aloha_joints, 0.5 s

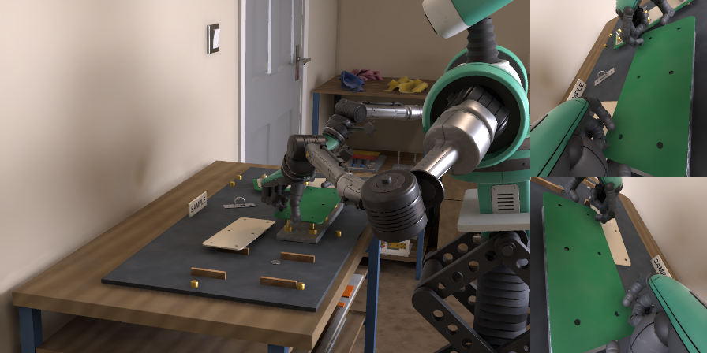R joints 44 63 -48 128 63 -56 7, 434 -116 56, 6 6 -100, 65 76 8, 30, tips 15 16 107, 16 78 107, 7 43 74, -10 41 66, -21 39 60. L joints 46 63 -48 128 64 -55 6, 436 118 58, 6 -6 -100, -64 77 -8, 29, tips 16 -16 107, 16 -78 108, 7 -43 74, -10 -41 66, -21 -40 59. Torso joints 228. Base. Camera -3 1742 600, 28 -92 -26, -96 -29 1
[0.795, 1.098, -0.846, 2.226, 1.121, -0.968, 0.098, 0.31, 0.016, -0.016, 0.107, 0.016, -0.078, 0.108, 0.007, -0.043, 0.074, -0.010, -0.041, 0.066, -0.021, -0.040, 0.059, 0.776, 1.092, -0.835, 2.235, 1.098, -0.969, 0.120, 0.32, 0.015, 0.016, 0.107, 0.016, 0.078, 0.107, 0.007, 0.043, 0.074, -0.010, 0.041, 0.066, -0.021, 0.039, 0.060, 0.228, 0.000, 0.000, 0.000]

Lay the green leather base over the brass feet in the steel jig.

[0.776, 1.096, -0.851, 2.234, 1.097, -0.944, 0.122, 0.27, 0.022, -0.019, 0.104, 0.016, -0.077, 0.107, 0.007, -0.043, 0.074, -0.010, -0.041, 0.066, -0.021, -0.040, 0.059, 0.775, 1.080, -0.842, 2.243, 1.081, -0.971, 0.132, 0.28, 0.022, 0.018, 0.105, 0.016, 0.078, 0.107, 0.007, 0.044, 0.074, -0.010, 0.041, 0.066, -0.021, 0.039, 0.060, 0.228, 0.000, 0.000, 0.000]
